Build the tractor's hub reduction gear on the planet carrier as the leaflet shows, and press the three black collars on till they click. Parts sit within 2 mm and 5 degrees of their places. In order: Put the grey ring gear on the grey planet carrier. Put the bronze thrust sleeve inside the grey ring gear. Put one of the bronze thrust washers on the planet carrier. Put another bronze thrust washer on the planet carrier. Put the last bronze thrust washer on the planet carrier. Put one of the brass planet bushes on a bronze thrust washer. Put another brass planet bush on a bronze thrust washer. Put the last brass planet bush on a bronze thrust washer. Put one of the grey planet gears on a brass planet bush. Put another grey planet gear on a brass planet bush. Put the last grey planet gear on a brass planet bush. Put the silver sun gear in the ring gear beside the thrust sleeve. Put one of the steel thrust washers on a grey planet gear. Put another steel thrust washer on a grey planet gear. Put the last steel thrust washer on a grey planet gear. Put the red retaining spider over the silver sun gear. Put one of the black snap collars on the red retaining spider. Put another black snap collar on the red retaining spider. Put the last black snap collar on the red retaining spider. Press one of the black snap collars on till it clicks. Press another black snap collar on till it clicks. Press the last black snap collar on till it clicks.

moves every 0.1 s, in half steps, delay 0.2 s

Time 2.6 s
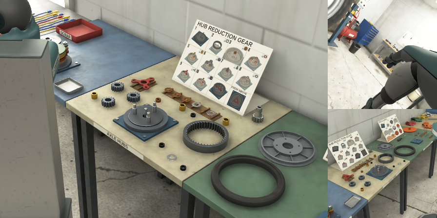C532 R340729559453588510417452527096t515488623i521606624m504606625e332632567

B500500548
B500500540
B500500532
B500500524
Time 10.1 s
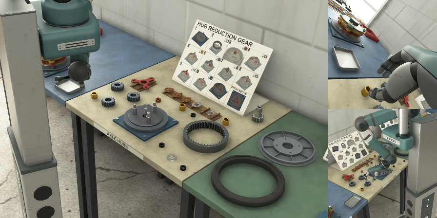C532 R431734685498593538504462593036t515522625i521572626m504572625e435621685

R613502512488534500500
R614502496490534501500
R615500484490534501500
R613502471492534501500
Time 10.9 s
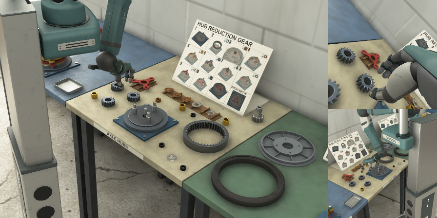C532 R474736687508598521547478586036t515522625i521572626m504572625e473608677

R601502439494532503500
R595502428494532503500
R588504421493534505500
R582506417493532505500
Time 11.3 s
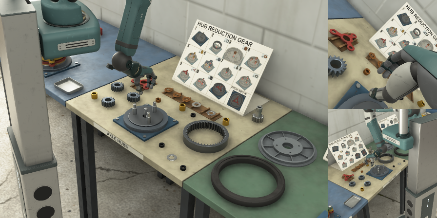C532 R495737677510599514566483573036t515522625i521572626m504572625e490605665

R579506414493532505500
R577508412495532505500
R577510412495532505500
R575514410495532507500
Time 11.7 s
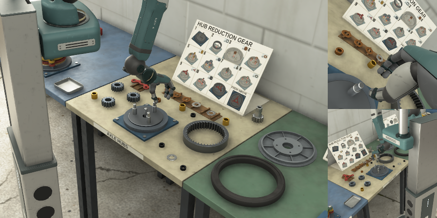C532 R511738661508599507582489557036t515522625i521572626m504572625e504603650

R572518407495530507500
R564524406495530507500
R552534406495528507500
R536544428497520506500
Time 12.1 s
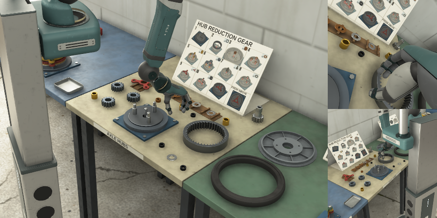C532 R526741643504600503593495537036t515522625i521572626m504572625e513603633

R523550455497512504500
R509534477
hold
R501500496
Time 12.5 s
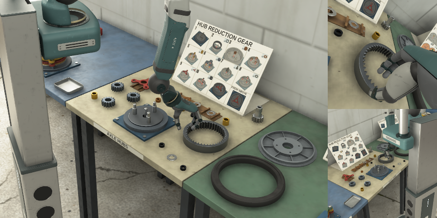C532 R534749628500600500597500523036t515522625i521572626m504572625e517609621

R500500498500500500500
R500502498
R501510494500502500500
R499518490
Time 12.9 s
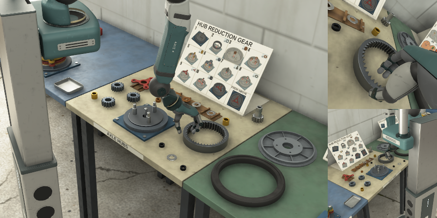C532 R534751627500600500597500522036t515522625i521572626m504572625e517611620

R499526492500502500500
R501528496
R500526500
R500520500
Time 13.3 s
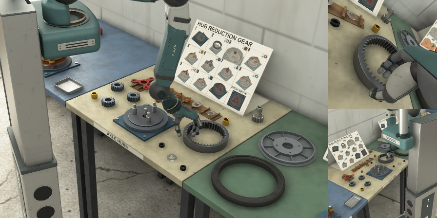C532 R534754626500600500598500521036t515522625i521572626m504572625e517614618

R498512500
hold
hold
hold
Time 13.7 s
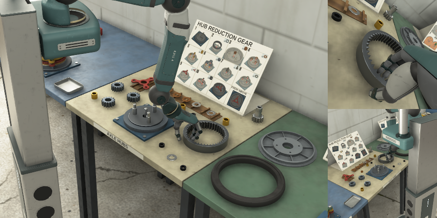C532 R534759626500600500598500521036t515522625i521572626m504572625e517618618

Rt500506500i500494500m500495500
hold
Rt500506500i500494500m500495500
Rt500505500i500494500m500495500
Rt500505500i500494500m500495500
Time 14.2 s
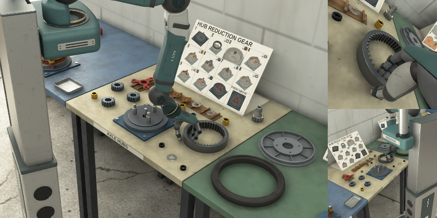C532 R534759626500600500598500521026t515526625i521567626m504568625e517618618

Rt500505500i500494500m500495500
Rt500505500i500493500m500495500
Rt500501500i500493500m500495500
Rt501510497i500492498m500497499
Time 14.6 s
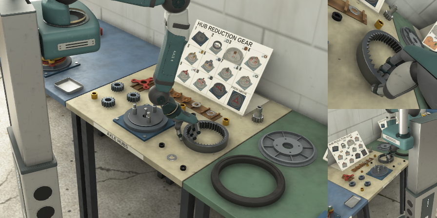C532 R534759626500600500598500521016t515531625i521561626m504563625e517618618

Rt504533486i499479490m500490495
Rt507549469i498468480m501484490
R500500500t508553463i497464477m501481490
R502496502500500502500t507553463i495466478m501481490
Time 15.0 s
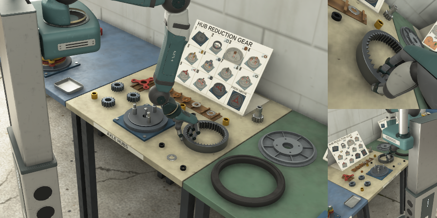C532 R534759626500600500598500521011t516533625i523558626m504560625e517618618

R504488503499500506500t507551464m500479490
R506478501499500510500i498467479
R508466501498500514500
R512458504496500518500
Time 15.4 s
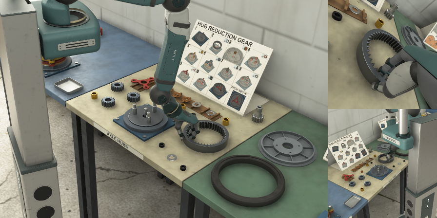C532 R534759626498600499598502521008t516535624i521556625m508560625e517618618

R516446504495500522500
R522442505494500525500
R526442504494500527500
R530444504494500527500
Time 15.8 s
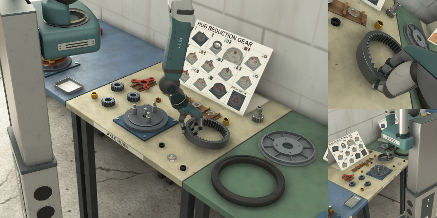C532 R535750626484599496596517521007t517535624i521556625m501560625e518607619

R531446506494500527500
R535448507494500527500t506550464m505480488
R539450508494502525500
R543452508494502525500
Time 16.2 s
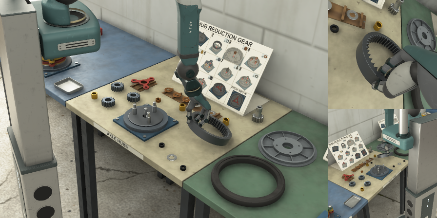C532 R539740627464593492591537520007t517536623i521557625m500560625e517595618

R543454508494500527500
R547456509494500527500t506549465i498465478m506479487
R549460509494500525500
R551464509494500525500
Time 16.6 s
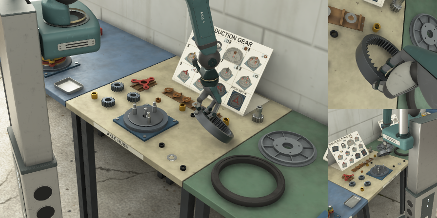C532 R546732629446584488582555518007t516537623i520557625m499560625e516591618

R553468511494500525500t505548467m504477487
R555472512494500525500
R555476512495500523500
R537470511496500518500
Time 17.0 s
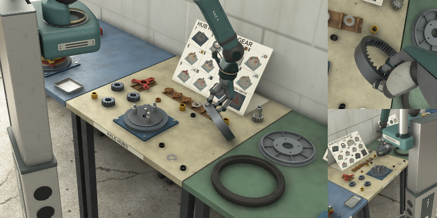C532 R554726630433573486571569515007t516538623i522558626m502562626e517597618

R511460510499498508500t505546468
R479454517500494500500
R449456531500490498500t508545467i497461476m498474487
R431460545500486498500
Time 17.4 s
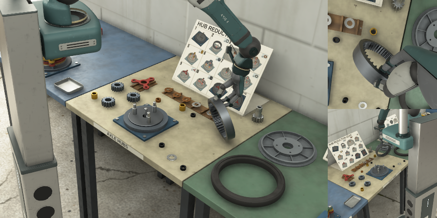C532 R560719633423562483560579513007t515541622i521561626m507566628e518607619

R424468550501484496500
R424472550501482496500
R425474548502482498500
R423474548500482498500
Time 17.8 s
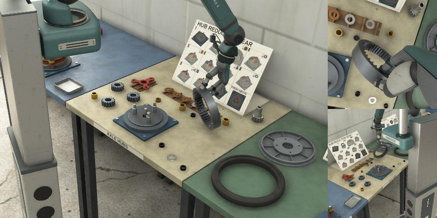C532 R546714642426562476559578519007t516542621i522561626m507567628e515593626

R423474548500480498500
R422474550500480498500
R422474550502478498500
R423474548502478498500
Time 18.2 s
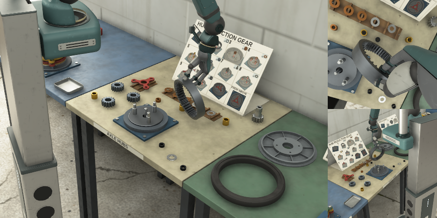C532 R530710652430562466556578527007t516542621i522562626m507567628e508582636

R423474548502476498500
R431480543502478498500
R442490536502482498500
R462496523500488498500
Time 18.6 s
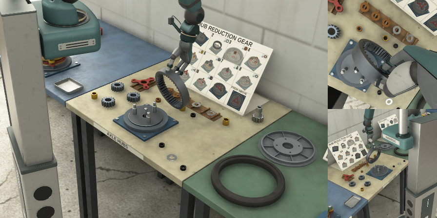C532 R514706663436562455551578536007t516542621i522562626m507567628e500575646

R484496510
hold
R505494497502500498500
hold
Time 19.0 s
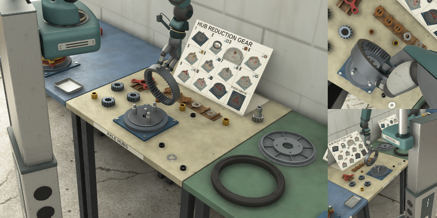C532 R507707667440562450548579540007t515542621i522562626m507568628e495574652

R502492498503500496500
hold
hold
R502492498502500498500
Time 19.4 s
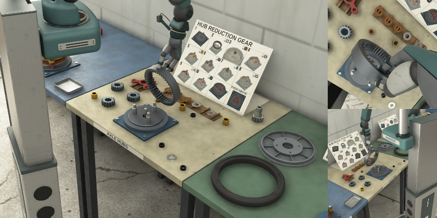C532 R507707667440562450548578540007t516542621i522562626m507568628e495574651

hold
hold
R502492498
R503492496
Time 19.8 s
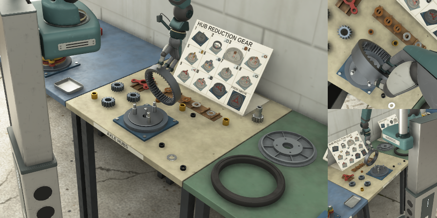C532 R507707667440563450548578540007t516542621i522562626m507568628e495573651

hold
hold
hold
R503504496
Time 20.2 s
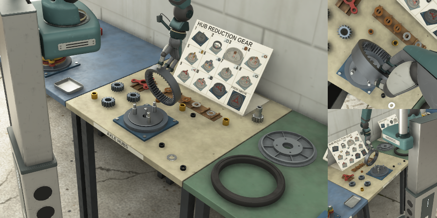C532 R507707666440562450548578540007t516542621i522562626m507568628e495573651

R503518494
R503528494502502498500
R501526494505502497500
R488518486509500491500
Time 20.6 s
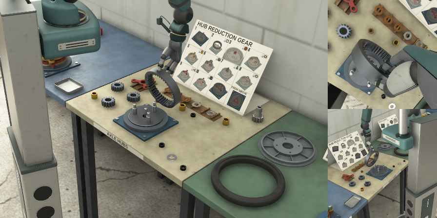C532 R507710666440562450548578540007t516542621i522562626m507568628e496575652

R471508474514500486500
R461504464517500480500
R457508462519500478500
R457512462519500478500
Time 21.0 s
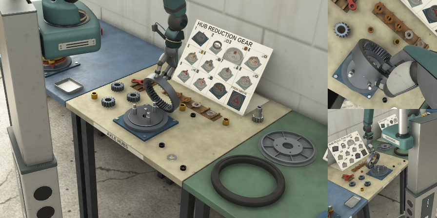C532 R504716663444569454553573543007t516542621i522562626m507568628e496576652

R457518462519500478500
R459522462519500478500
R457526464517500480500
R458530466517500480500
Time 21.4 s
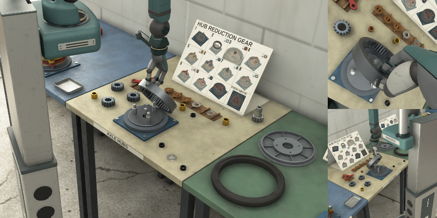C532 R497720657454580462562559551007t516542621i522561626m507567628e495573651

R460534466517500480500
R464538469517500480500
R466540471517500480500
R469544473517500480500
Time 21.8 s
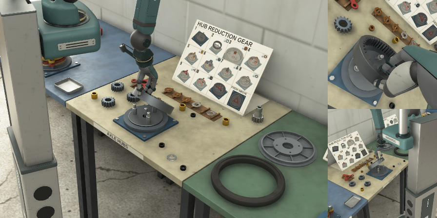C532 R490727651467591473570542557007t516541622i522561626m507567628e497579652

R471544476517500482500t509546465i497462477m498475487
R476544481515500482500
R480542483514500484500
R482538483512500486500
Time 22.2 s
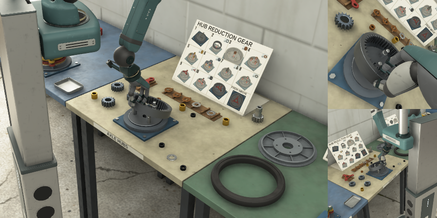C532 R484737646483597486576522561007t516540623i521559626m509565627e500596654

R482538483510500487500t509547464m495480490
R484532486510500489500
R486526488507500491500
R489520490505500493500
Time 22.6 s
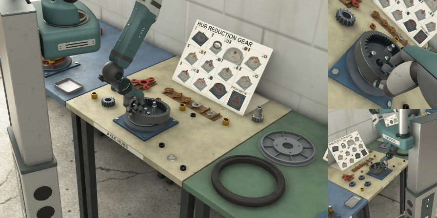C532 R481745644492600494577510563006t515540622i521559626m510563626e500614654

R493516491505500495500
R497512494503500496500
R499510494503500496500
R499510496
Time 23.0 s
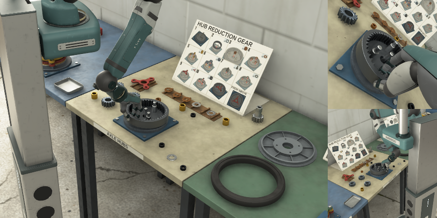C532 R479750643500600500578500563007t515540623i520559626m509563626e499624654

R501510496
Rt510547463
hold
R502502498497500504500t507541474i499471485m497483493
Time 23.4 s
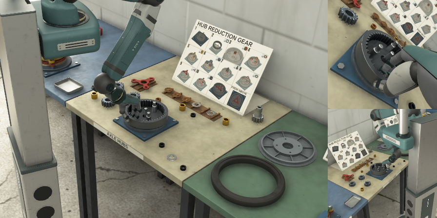C532 R479752642501600501578498563007t515539623i520559626m508563626e498627653

Rt502515494i500490496m498495498
R502502498498500502500t500499500i500501500m500501500
R502502498t500497500i500503500m501503500
Rt500496500i500505500m501504500
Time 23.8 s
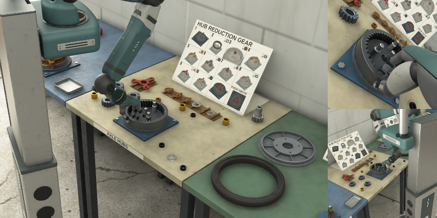C532 R479752642500600501578499563009t515538623i520559626m508564626e498627653

Rt500490500i500509500m499508499
Rt500489500i501508499m498506499
Rt500493501i501505500m495505499
R500496500t500498501i501501500m496497500
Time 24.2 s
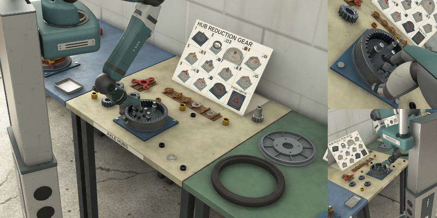C532 R479752642500600500578500563022t515530623i520566626m508570626e498627653

R500474500i500498500m498495500
R500450500
R502434500
R502434500m500499500
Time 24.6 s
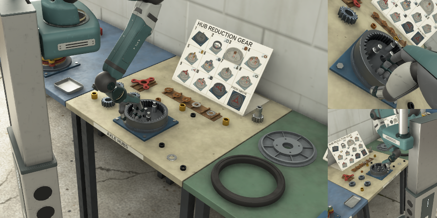C532 R479749642500600500578500563027t515526624i521568625m504569626e499625653

R500456500
hold
R500498500
hold
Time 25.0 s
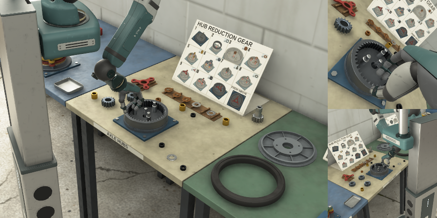C532 R479738642500600500578500563026t515526624i521567625m505567625e500614654

hold
hold
hold
R500500502
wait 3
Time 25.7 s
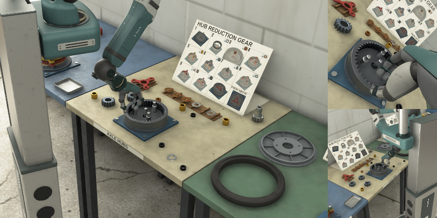C532 R479738642500600500578500563026t515526624i521567625m504567625e500614654

Rt500499500i500502501
Rt500491501i501511502m500506501
Rt500478502i502523502m500519502
Rt500468500i502532499m501531501
Rt501470497i502525498m502532499
Ri501516497m502522498
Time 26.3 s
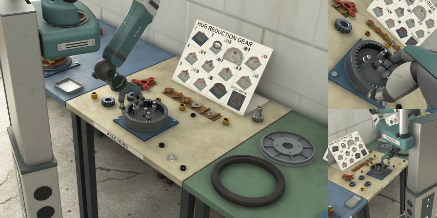C532 R479738642500600500578500563043t515518626i522578627m504574627e500614654

hold
Ri500503499
hold
hold
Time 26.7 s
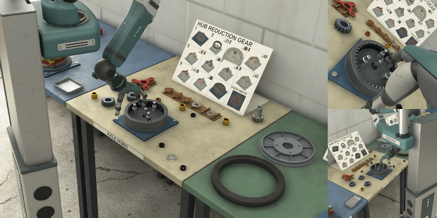C532 R479738642500600500578500563096t516489623i524604625m506605626e500614654

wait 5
R511494522500496500500t499516502i500489501m500490500
R522490545500492500500t499518502i500488501m500488500
R534494571500488502500i500487500m500489500
R542502589500488502500t500511500i500490500m500489500
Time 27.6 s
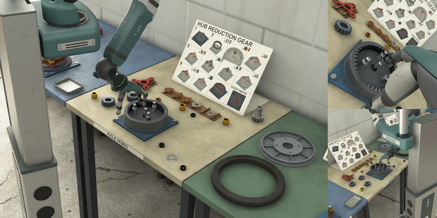C532 R481737645500600500576500565090t515495624i524599626m506601626e500613655

R547506597502488500500t500511500i500489500m500488500
R545506599502490500500t500512500i500488500m500488500
R545506599502490502500t500511500i500489500m500488500
R545506599502492502500t500509500i500488500m500488500
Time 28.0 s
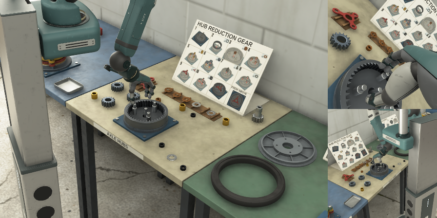C532 R488738660499600500571500570063t515509625i524587626m506589626e495603661

R545510597502494500500t501500500i500497500m500495500
R545518595502494500500t501503499i500497499m500497499
R542534589t500503500i500496500m500495500
R536550578500496500500
